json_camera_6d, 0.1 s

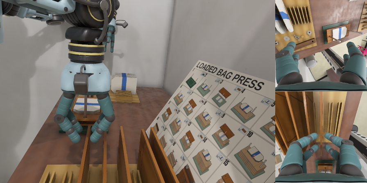R -97 75 385, -8 96 28, -99 -3 -17, 17, tips 19 -16 131, 19 16 131, -19 17 131, -19 -16 131. L -149 -218 965, -10 99 -11, 1 -11 -99, 112, tips 19 72 128, 19 -71 128, -19 -71 128, -19 72 128. Base. Camera 333, 10 -96 -27
{"right": {"position": [-0.097, 0.075, 0.385], "rotation": [0.150, 0.284, -0.947, -0.986, -0.030, -0.165], "gripper": 0.017, "thumb": [0.019, -0.016, 0.131], "index": [0.019, 0.016, 0.131], "middle": [-0.019, 0.017, 0.131], "ring": [-0.019, -0.016, 0.131]}, "left": {"position": [-0.149, -0.218, 0.965], "rotation": [0.995, 0.097, 0.001, 0.011, -0.110, -0.994], "gripper": 0.112, "thumb": [0.019, 0.072, 0.128], "index": [0.019, -0.071, 0.128], "middle": [-0.019, -0.071, 0.128], "ring": [-0.019, 0.072, 0.128]}, "base": [0.000, 0.000, 0.000]}

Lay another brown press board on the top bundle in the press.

{"right": {"position": [-0.101, 0.090, 0.391], "rotation": [0.150, 0.285, -0.947, -0.986, -0.030, -0.165], "gripper": 0.017, "thumb": [0.019, -0.016, 0.131], "index": [0.019, 0.016, 0.131], "middle": [-0.019, 0.016, 0.131], "ring": [-0.019, -0.016, 0.131]}, "left": {"position": [-0.149, -0.218, 0.965], "rotation": [0.995, 0.097, 0.001, 0.012, -0.111, -0.994], "gripper": 0.112, "thumb": [0.019, 0.072, 0.128], "index": [0.019, -0.071, 0.128], "middle": [-0.019, -0.072, 0.128], "ring": [-0.019, 0.072, 0.128]}, "base": [0.000, 0.000, 0.000]}
